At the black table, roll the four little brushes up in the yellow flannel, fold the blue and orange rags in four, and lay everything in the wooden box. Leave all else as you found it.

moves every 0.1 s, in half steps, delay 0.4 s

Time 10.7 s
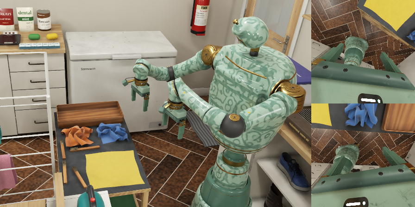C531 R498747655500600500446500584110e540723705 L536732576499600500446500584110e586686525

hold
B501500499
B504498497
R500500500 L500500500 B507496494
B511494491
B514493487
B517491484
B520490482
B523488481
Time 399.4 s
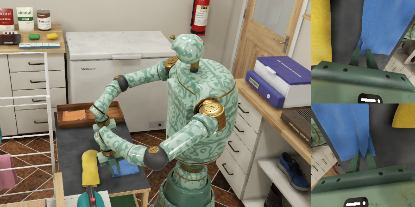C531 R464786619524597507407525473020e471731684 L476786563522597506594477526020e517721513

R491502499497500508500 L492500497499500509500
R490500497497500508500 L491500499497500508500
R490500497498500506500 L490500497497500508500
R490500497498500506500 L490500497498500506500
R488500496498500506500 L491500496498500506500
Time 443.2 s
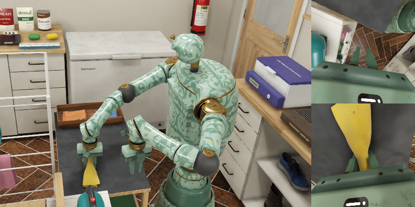C531 R445787572500600500402500480029e481718632 L498749525500600500590500543020e558699485

hold
hold
hold
hold
hold
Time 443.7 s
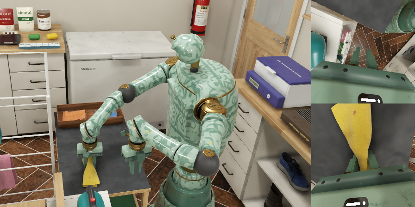C531 R445787572500600500402500480028e482718632 L498749525500600500590500543020e558699485

hold
hold
hold
hold
hold
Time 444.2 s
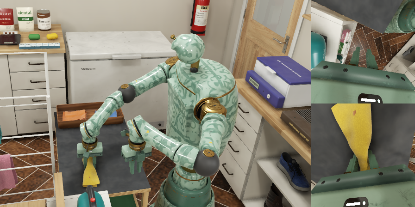C531 R445787572500600500402500480028e482718632 L498749525500600500590500543020e558699485

hold
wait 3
R500496503499500502500
R500492503
R502488501
R503484502e490486507
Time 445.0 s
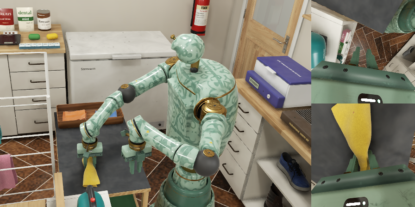C531 R445787572500600500402500480028e482718632 L498749525500600500590500543020e558699485

R503482502
R502482504
R502480504
R504478505
R504476505
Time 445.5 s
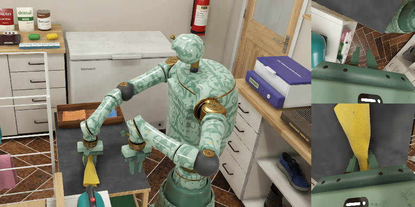C531 R445785572499600499402499480028e479717635 L498749525500600500590500543020e558700485

R504478505502500501495
R504478505
R504480505
R505484503500500500495
R503488502
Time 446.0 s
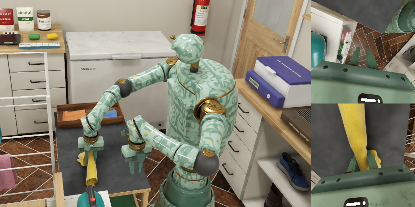C531 R446779573499600500402499480025e477714638 L498749525500600500590500543020e558700485

hold
hold
hold
hold
hold
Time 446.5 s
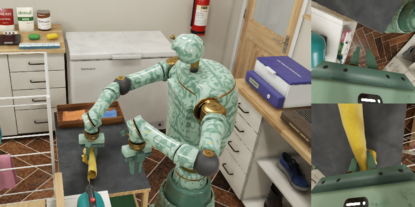C531 R446775574499600500402499480021e475712640 L498749525500600500590500543020e558700485

hold
hold
hold
hold
R500492507499502502500
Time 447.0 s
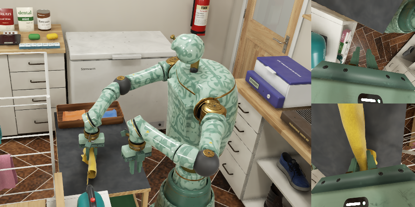C531 R446775574499600500402499480021e475711640 L498749525500600500590500543020e558700485

R498484516498504506500
R499480522499508509500
R501478523500508507500
R500476524500508507500
R499474526499510509500
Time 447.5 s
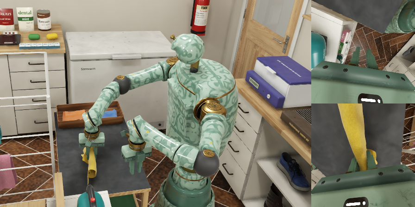C531 R446774575498600500402498481021e474711641 L498749525500600500590500543020e558700485

R499474529499512509500
R498474530499512509500
R500476532499512509500
R498476533500514507500
R497480535501514506500
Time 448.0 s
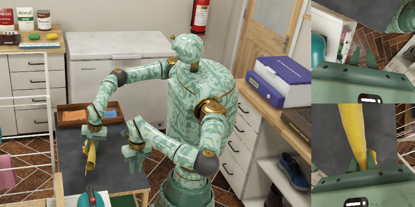C531 R446768581489599499401489489021e469707650 L498749525500600500590500543020e558700485

R496484534501514506500
R497488535500514503500e495478528
R497488539502516501500
R497488542502518501500
R495490545502520501500
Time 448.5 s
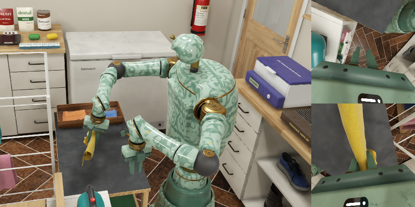C531 R445763590482598500402482501021e466701660 L498749525500600500590500543020e558700485

R495490548502522501500
R494492550502524501500
R494492553502526501500
R493492554502526501500
R493490554503524502500
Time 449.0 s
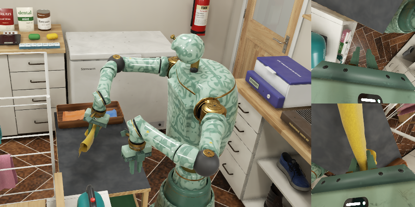C531 R444760601480598504404480518020e465696668 L498749525500600500590500543020e558700485

R495492555503526502500
R495494555502526504500
R493494554500526503500
R492494553500526503500
R493496551500524503500
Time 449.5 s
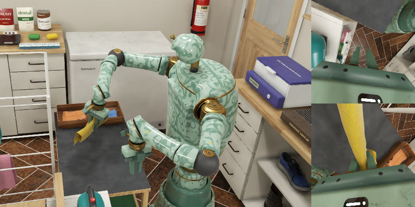C531 R442758615480598510411478539020e465691678 L498749525500600500590500543020e558700485

R494498550500522503500
R495496548500522503500
R494498547500524503500
R495500545500522500500
R496500547500522500500
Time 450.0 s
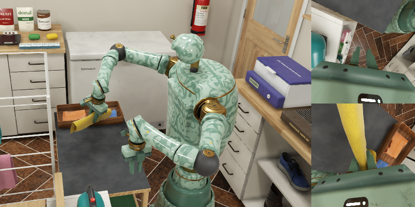C531 R440757631481597515424475560020e466688690 L498749525500600500590500543020e558700485

R495500548500524500500
R495500548500524500500
R494500547500524500500
R495502545500522500500
R495502545500522500500
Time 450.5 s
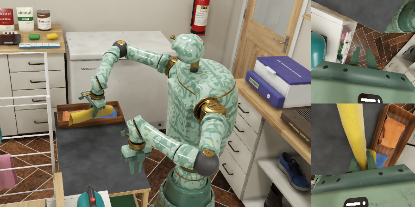C531 R439757642483597519437475574020e468687697 L498749525500600500590500543020e558700485

R494502543500522500500
R494502540501520498500
R497504535503516500500
R497504532502514501500
R497504528500512500500
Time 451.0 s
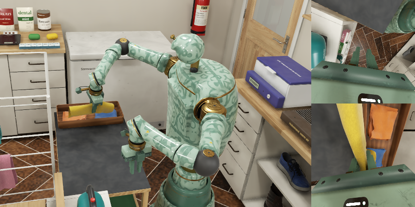C531 R437758654488597522455475586020e471686706 L498749525500600500590500543020e558699485

R499504522500510500500
R498508516500508500500
R498510513500506500500
R499514512498504499500
R500518510498504499500
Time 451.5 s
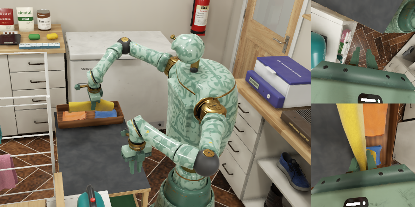C531 R436760663491597524467475591020e473687711 L498749525500600500590500543020e558699485

R500520510498504499500
R500520507
R501516506499502502500
R499510504499502502500
R500504503
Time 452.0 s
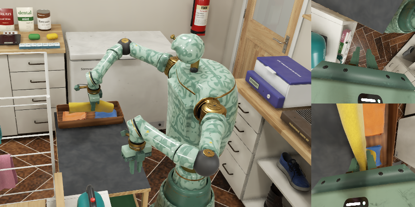C531 R435764666493597523472476593020e473689713 L498749525500600500590500543020e558699485

hold
hold
hold
R502502501494500498500
R500506500488500496500
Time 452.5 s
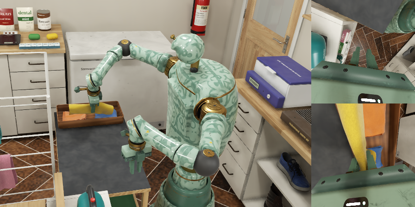C531 R435767667493597523473476593020e474691714 L498749525500600500590500543020e558699485

R501510498483500496500
R502510497482500494500
R501512498480500493500
R501512498480500493500
R503512500482500494500
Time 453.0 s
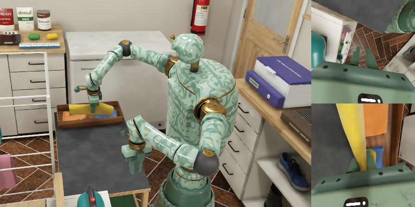C531 R435768667495598517473482594020e474692715 L498749525500600500590500543020e558699485

R503510500485500497500
R502512501488500496505
R499510504490500497500
R500510507491502499500
R499510509494500498500
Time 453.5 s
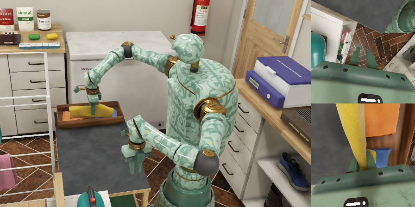C531 R435771667500600500472500596020e477696721 L498749525500600500590500543020e558699485

R497510510494500498500
R498510513494500498500
R498510513494500498500
R498510513494500498500
R498510513494500498500
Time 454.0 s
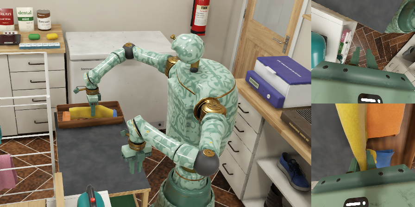C531 R435775668503600492472509596019e479699724 L498749525500600500590500543020e558699485

R497508515494500498500
R497508515496500499500
R497508515496500499500
R497506515496500499500
R497506515494500498500
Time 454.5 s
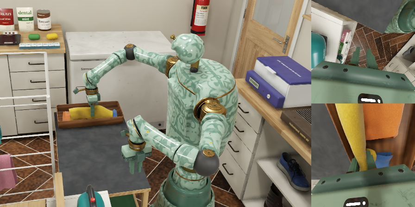C531 R434778672504599486473515595019e481702726 L498749525500600500590500543020e558699485

R497506515494500498500
R497506515494500498500
R497504515494500498500
R497504515494500498500
R497506515494500498500
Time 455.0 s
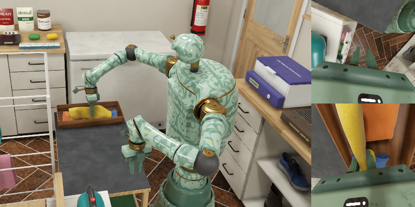C531 R433780676506598481473520594019e483703728 L498749525500600500590500543020e558699485

R497506515494500498500
R498504513496500499500
R496502512496500499500
R497502510496500499500
R500502507
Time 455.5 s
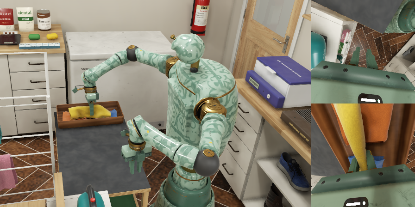C531 R431781680507597475473526593019e485705730 L498749525500600500590500543020e558699485

R499500504499500502505
R499500502500500500500
hold
hold
hold
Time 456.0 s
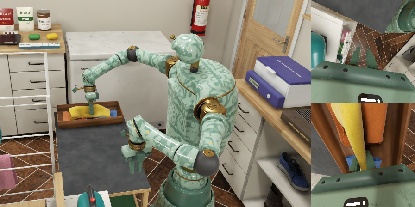C531 R431782682508596471473530592017e486706731 L498749525500600500590500543020e558699485

hold
hold
hold
hold
hold
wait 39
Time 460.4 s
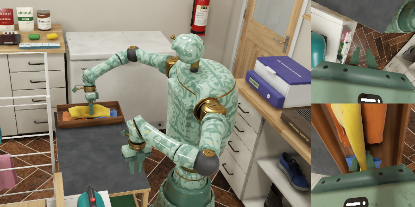C531 R431782682508595472474530592017e486706731 L498749525500600500590500543020e558699485

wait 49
R502500501496500499500
R502500501491500499500
R500502503488500496500
R500502503486500495500
R500500503486500495500
R500500503490500497500
hold
hold
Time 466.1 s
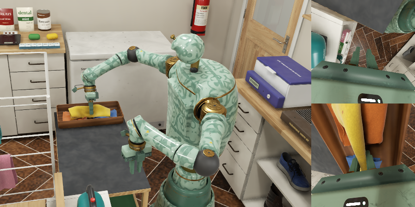C531 R431783683510593465474537589017e486707731 L498749525500600500590500543020e558699485

hold
hold
hold
hold
R500500500500500500539
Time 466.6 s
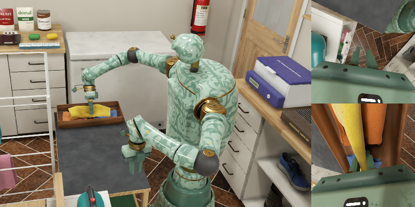C531 R431783683512591459475542587017e487708732 L498749525500600500590500543020e558699485

R500498500
R500496503502500501500
R500494503503500502500
R500496503504500501500
R500494503504500501500
R499492504504500501500
R499492504506500502500
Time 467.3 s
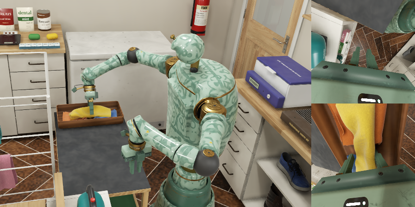C531 R430782683512591460475542587056e487708732 L498749525500600500590500543020e558699485

R499490504508500503500
R499488504508500503500
R498486506508500503500
R498484506508500503500
R501480506509500504500
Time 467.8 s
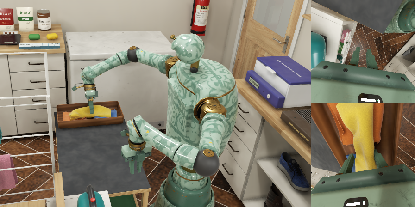C531 R430781684511593464474538589056e487707732 L498749525500600500590500543020e558699485

R501476506510500503500
R501472506512500504500
R502468504511500505500
R504466505513500506500
R504464505513500506500e504476505
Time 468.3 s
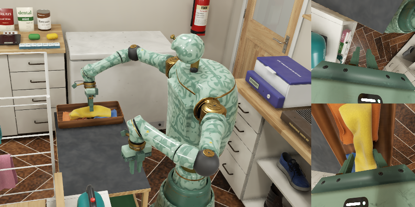C531 R430777685508595471474530592056e487704733 L498749525500600500590500543020e558699485

R504466505511500505500
R504468505509500504500
R504474505509500504500
R502480504
R502490501503500502500
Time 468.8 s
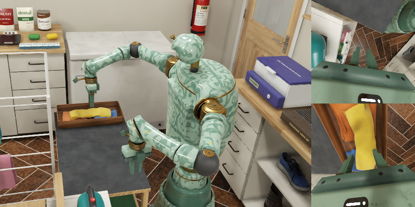C531 R430769687503598482472518594056e488700734 L498749525500600500590500543020e558700485

hold
hold
hold
R504502498499500504500
R507502497499500512500
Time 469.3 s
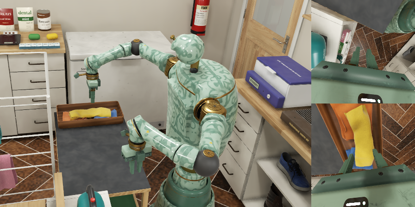C531 R431763688499599488472511595056e489697735 L498749525500600500590500543020e558700485

R510502497497500518500
R511504495497502522500
R512506494497502525500
R513506495497500525500
R513504495497500525500
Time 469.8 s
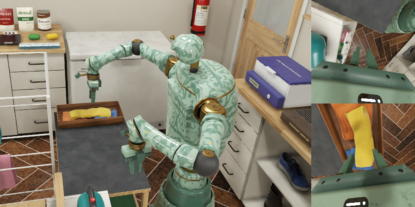C531 R432763687495599488472510595056e491698736 L498749525500600500590500543020e558700485

R513504495495500524500
R513506495497500522500
R513506495497502522500
R514506498496502519500
R516508499496500519500
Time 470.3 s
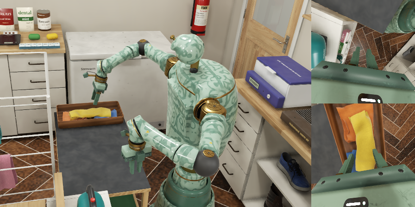C531 R435765686471595486471505596056e502700744 L498749525500600500590500543020e558700485

R517510497496500519500
R517510497496500519500
R518510498496500519500
R518510498496502519500
R517510500494502518500
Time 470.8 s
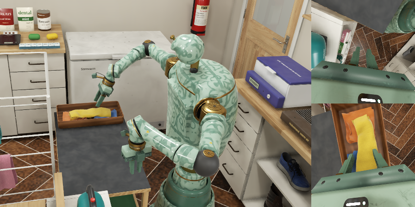C531 R438767685455588484471503596056e508702748 L498749525500600500590500543020e558700485

R516508499494500518500
R516506499496500517500
R516508499498500513500
R510506500497500510500
R508504499497500508500
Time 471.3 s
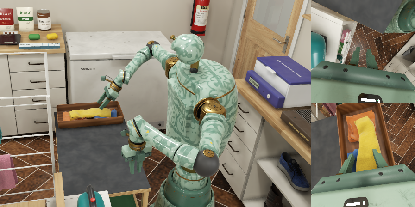C531 R443770685440578482472501596056e514703751 L498749525500600500590500543020e558700485

R506502499499500504500
hold
hold
R502498501501500496540
R505498503503500490540
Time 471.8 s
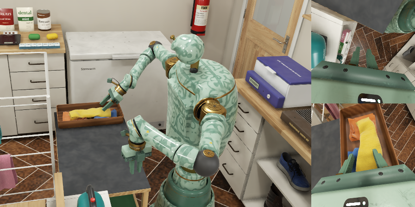C531 R446772685431570480472501596056e518704752 L498749525500600500590500543020e558700485

R505498506504500483540
R505498506506500482515
R507496505506500482500
R507496505505500479500
R507496505506500477500
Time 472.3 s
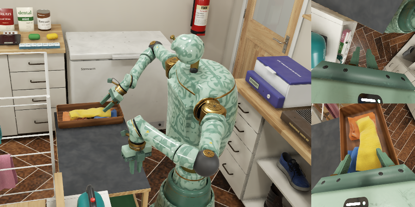C531 R446772685434572480472500596091e518703752 L498749525500600500590500543020e558700485

R507498507506500477500
R507498507506500477500
R507498505506500477500
R506498502505500479500
R505498503505500479500
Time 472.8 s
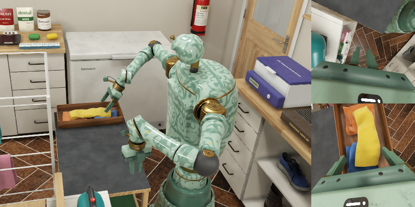C531 R448771686450585484472501596106e515703751 L498749525500600500590500543020e558700485

R505500503506498482500
R504502505506500482500
R503504502504500481500
R502508501504500481500
R502510501506500482500e472496485
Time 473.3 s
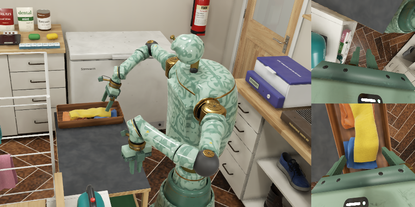C531 R450771687466593488472502596106e511702749 L498749525500600500590500543020e558700485

R502510504504500483500e477490488
R503508502503500485500e479494488
R502508501503500485500
R502508501504500488500
R502506501501500491500
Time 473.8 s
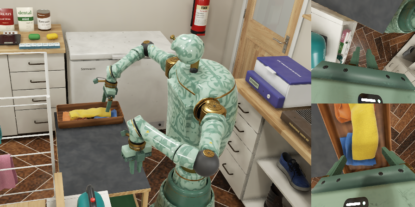C531 R450772688483598492472503596106e505702746 L498749525500600500590500543020e558700485

hold
R502500501501500498500
hold
hold
R501504498500504500496
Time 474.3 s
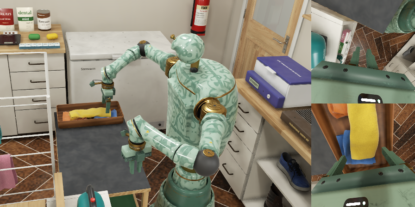C531 R451775688495600494472504596106e500701743 L498749525500600500590500543020e558699485

R501508498500506500500
R500512500500506500500
R500516500500508497500
R500516500500510497500
R502516501500508500500
